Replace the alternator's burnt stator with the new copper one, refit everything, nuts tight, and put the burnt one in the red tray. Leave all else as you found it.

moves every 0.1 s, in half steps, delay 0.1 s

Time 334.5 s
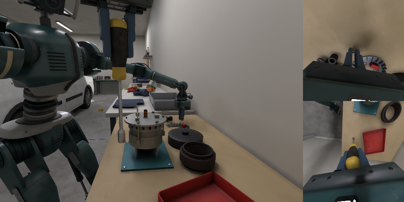C511 R489495323500600500589500545029e424460291 L550574482500600500542500409009e483497507

L428446413500478500500
L424446408499476502500
L424446405499476502500
L424448405499476502500
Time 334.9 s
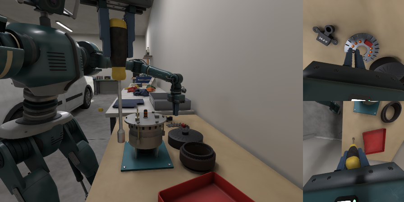C511 R489495323500600500589500545029e424460291 L537563465501600500555500417009e480491513

L426448406499476502500e511474488
L427448407500476503500e517474478
L426448406500476503500
L426448406499476502500
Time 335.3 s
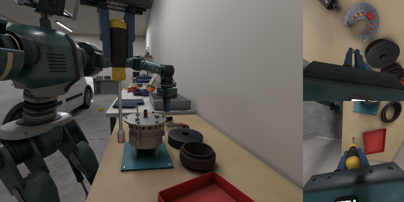C511 R490494323500600500589500545029e424459291 L519551443500600500571500429009e483487509

L427448407500476500500
L427446407500476500500
L426448406500476500500
L427450407499476502500
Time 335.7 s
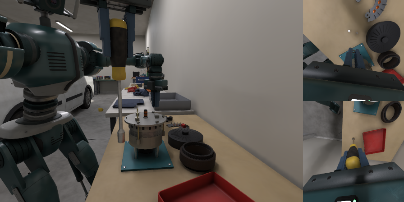C511 R489495323500600500589500545029e424460291 L503539423501600500582500443009e489483497

L429460411499474502500
L436478419500474500500e520480420
L457508445500478500500
L481532476499484502500
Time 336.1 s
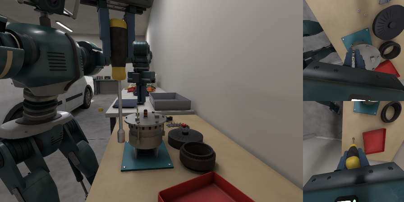C511 R489495323500600500589500545029e424460291 L490534407501600501590500457009e494479481

L496528495
hold
hold
hold
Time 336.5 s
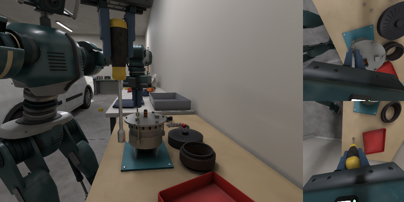C511 R489495323500600500589500545029e424460291 L489538405500600500592500461009e494481481

L500512500500494500500
L500522500500490500500
L500524500
L500518500
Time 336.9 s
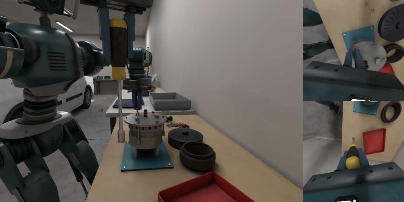C511 R489495323500600500589500545029e424460291 L489542405500600500594500465009e494483481

L500514500
L500510500
L499508502
hold
